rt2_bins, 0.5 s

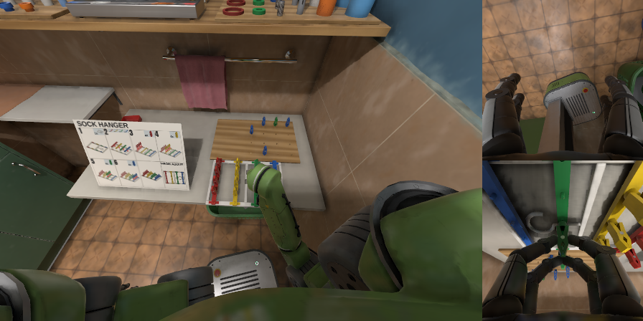R 421 -150 878, 52 -13 -84, 23 97 -1, 11, tips 19 -13 146, 18 14 146, -18 4 143, -18 -6 143. L 83 440 684, 0 0 -100, 91 -42 0, 126, tips 18 74 147, 18 -74 147, -18 -74 147, -18 74 147. Base. Head -12 54. Camera 102 -14 1472, 57 -12 -81, -20 -98 0

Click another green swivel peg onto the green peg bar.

0 127 128 122 128 128 128 255 128 128 128 128 127 127 128 127 128 128 129 128 127 128 128 128 128 128 0 128 128 128 128 128 128 128 128 128 128 128 128 128 128 128 128 128
